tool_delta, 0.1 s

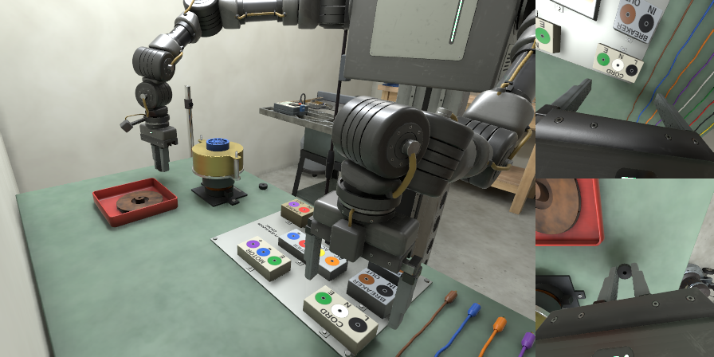R -303 349 871, 0 100 0, -80 0 60, 23. L 118 294 318, 0 100 0, 74 0 -67, 110. Base. Camera 1253, 1 40 92, 100 -3 0

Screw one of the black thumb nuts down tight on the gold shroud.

R494488451500500455477 L500500500 B500500500
